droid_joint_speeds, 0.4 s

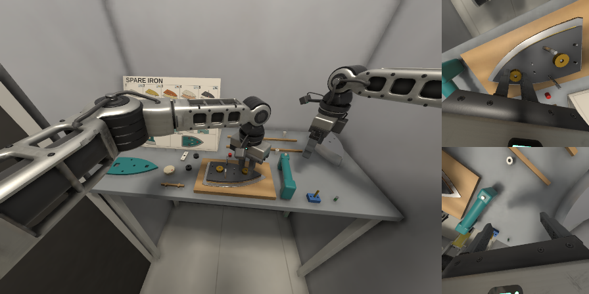R joints 109 39 -115 74 -72 82 -18, 538 -265 112, 0 1 -100, 76 -65 0, 99. L joints 91 2 -96 69 93 -85 -148, 477 -46 48, 0 0 -100, 58 81 0, 22. Torso joints 326. Base. Camera 126 8 412, 79 7 -61, 9 -100 0

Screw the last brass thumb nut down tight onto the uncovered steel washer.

[0.00, 0.00, 0.00, 0.00, 0.00, 0.00, 0.00, 0.10, 0.00, 0.00, 0.00, 0.00, 0.00, 0.00, 0.00, 0.46, 0.000, 0.000, 0.000, 0.000]
